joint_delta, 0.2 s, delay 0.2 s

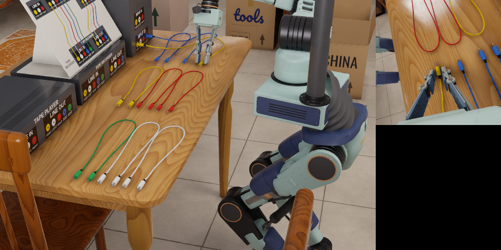R joints 81 93 100 102 -67 95 -74, 437 -144 784, -6 42 -91, 99 14 0, 21. Torso joints 213. Base. Camera -494 1634 1571, 43 -77 -47, -88 -48 -1

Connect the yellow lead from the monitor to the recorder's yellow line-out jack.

R501503496501496496498490 B500500500
